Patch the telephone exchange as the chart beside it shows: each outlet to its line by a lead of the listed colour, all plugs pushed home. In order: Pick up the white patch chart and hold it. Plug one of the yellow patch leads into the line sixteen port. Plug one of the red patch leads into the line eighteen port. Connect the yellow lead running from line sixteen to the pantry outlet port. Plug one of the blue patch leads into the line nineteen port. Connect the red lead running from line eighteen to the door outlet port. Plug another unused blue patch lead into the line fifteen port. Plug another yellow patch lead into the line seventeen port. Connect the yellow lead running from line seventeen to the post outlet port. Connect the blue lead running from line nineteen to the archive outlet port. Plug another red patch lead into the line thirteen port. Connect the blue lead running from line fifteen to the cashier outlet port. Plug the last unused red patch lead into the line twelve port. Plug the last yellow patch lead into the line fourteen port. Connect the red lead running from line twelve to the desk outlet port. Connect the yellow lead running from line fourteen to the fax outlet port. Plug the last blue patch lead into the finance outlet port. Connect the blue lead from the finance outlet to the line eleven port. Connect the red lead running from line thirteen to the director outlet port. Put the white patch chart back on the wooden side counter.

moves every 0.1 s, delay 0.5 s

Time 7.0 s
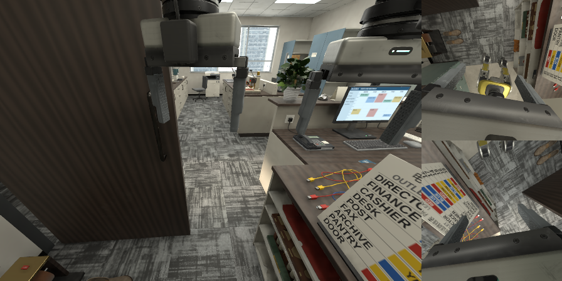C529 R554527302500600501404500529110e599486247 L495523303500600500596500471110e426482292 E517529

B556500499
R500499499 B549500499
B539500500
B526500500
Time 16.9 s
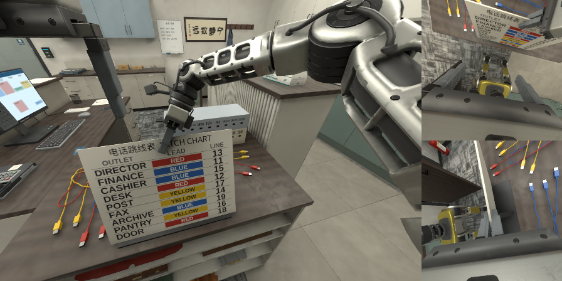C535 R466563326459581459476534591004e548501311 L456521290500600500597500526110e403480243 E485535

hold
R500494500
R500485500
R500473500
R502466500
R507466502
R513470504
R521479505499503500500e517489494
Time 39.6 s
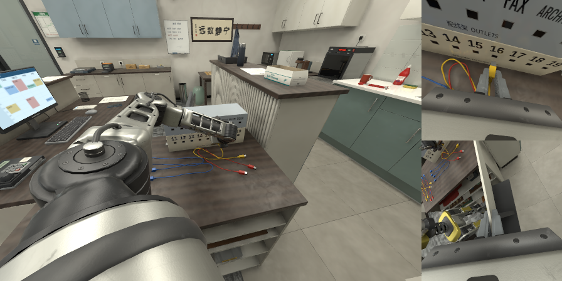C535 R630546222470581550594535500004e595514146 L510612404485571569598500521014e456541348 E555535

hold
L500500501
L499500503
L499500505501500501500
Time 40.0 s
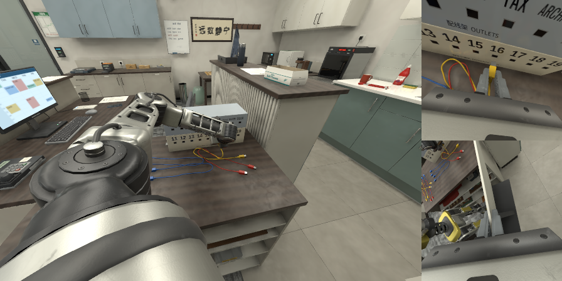C535 R630546222470581550594535500004e595514146 L510612404485571569598500521014e456542348 E555535

L499500506
L499501505501500500500
L498500505501500500500
L498500506
L499500506
L499500505
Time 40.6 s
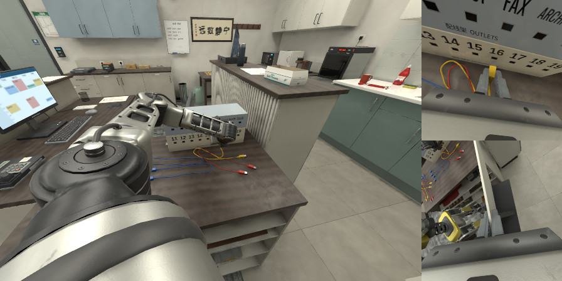C535 R630546222470581550594535500004e595514146 L510612406485570570598500521014e456542348 E555535

L498500507
L498501508
L498501508
L498501509
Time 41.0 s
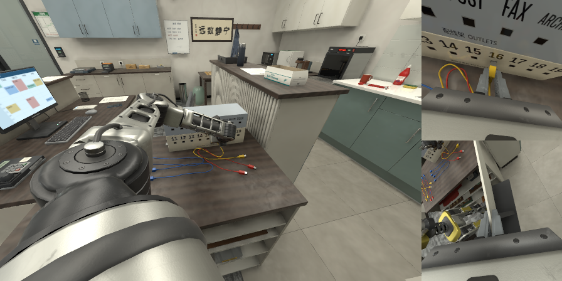C535 R630546222470581550594535500004e595514146 L509612408484569571598500521014e457542348 E555535

L497501511
L497501513
L497501514
L497501511
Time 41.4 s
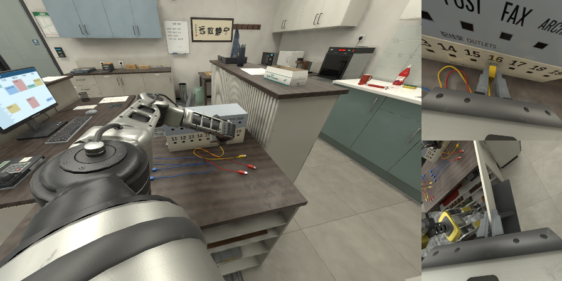C535 R630546222470581550594535500004e595514146 L509612410485570570598500521014e457542349 E555535

hold
L497501511
hold
L497501510
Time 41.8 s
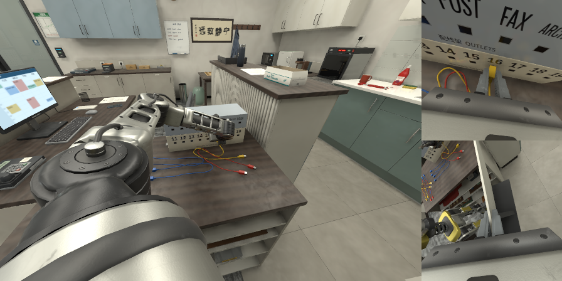C535 R630546222470581550594535500004e595514146 L509612412485570569598501521014e457542349 E555535

L498501507
L499501503503500500514
L499501502
L499501501
hold
L500499499
L501496497
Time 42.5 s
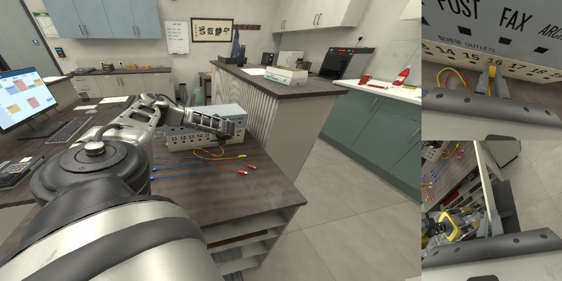C535 R630546222470581550594535500004e595514146 L509612412485570569598501521014e457542349 E555535

L502492493
L503484486e493492499
L504478479e491489499
L505475476
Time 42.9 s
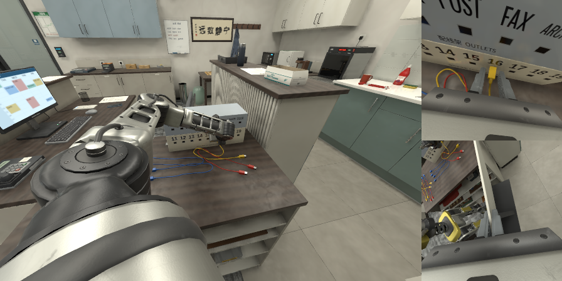C535 R630546222470581550594535500004e595514146 L509612412484569571598500521028e457542348 E555535

L505475477
L503481482
L501489489
L501495495
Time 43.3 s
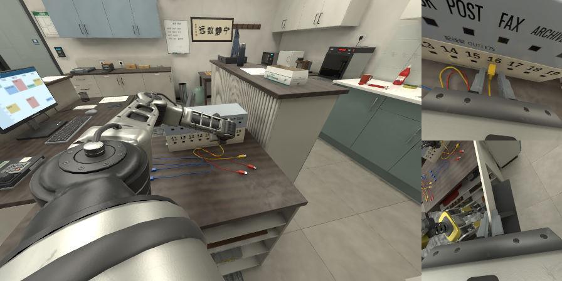C535 R630546222470581550594535500004e595514146 L510608408485569571598500521028e455541348 E555535

hold
L500500500
hold
hold
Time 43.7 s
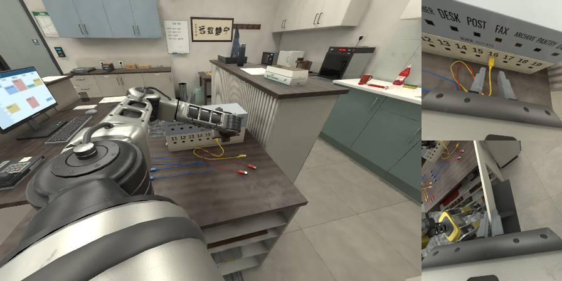C535 R630546222470581550594535500004e595514146 L512598398485569571598500521028e452538347 E555535

hold
B500500504
B500500517
B500500533
R499498502 L498500501 B500500542
B500500539
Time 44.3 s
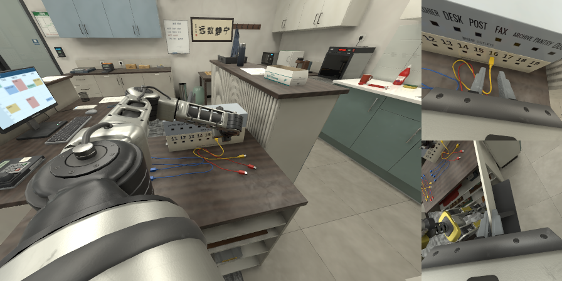C535 R630546222470581550594535500004e595514146 L512597397485569571598500521028e452537347 E555535

B500500524
R500499498
L502500499
hold
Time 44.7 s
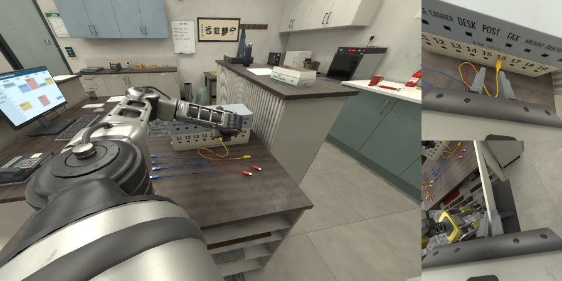C535 R630546222470581550594535500004e595514146 L512596397484569571598500521028e452537348 E555535

hold
hold
hold
R500498499
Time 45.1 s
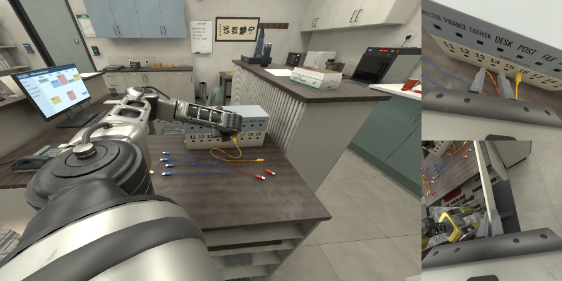C535 R630546223470581550594535500004e595514146 L512596397485569571598500521028e452537347 E555535

hold
hold
L505501498500505500500
L512503496500510500500
L521505494500518500500
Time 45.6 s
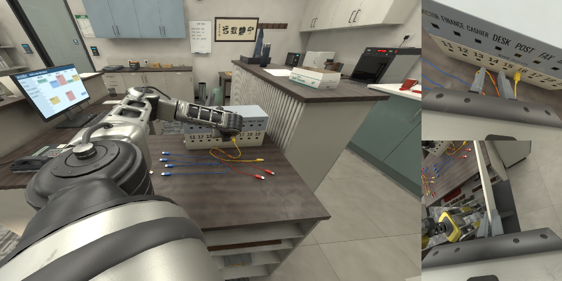C535 R630546222470581550594535500004e595514146 L512597397485569571598500521028e452537347 E555535

L528506491500526500500
L530506488500531500500
L531506487500532500500
L530506485499533500500
L528505483499533500500
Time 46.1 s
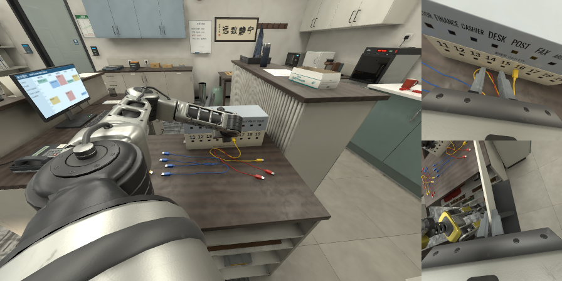C535 R630546222470581550594534500004e595514146 L514597396490569572599500514028e452538347 E555535

L526504481500533499500
L525505479500532499500
L523506478499532500500
L520505477499532501500e501495501
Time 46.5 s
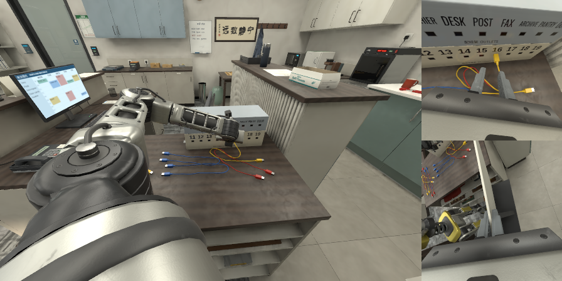C535 R630546222470581550594534500004e595514146 L528600392521569569595501470028e448538346 E555535

Re500498501 L515503479500528500500e503492501
L511502483500523499500
L509502485500521500500
R500498500 L507502485500520500500
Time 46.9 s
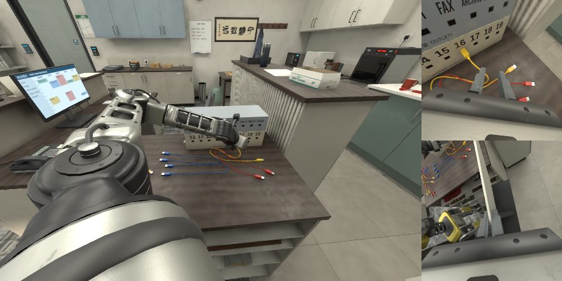C535 R630546222470581550594535500004e595514146 L540602383552569550569500428028e444538345 E555535

L505503485500520500500
L504503485501520500500
L504503482500522500500e504511500
L504504478500528501500e508516501
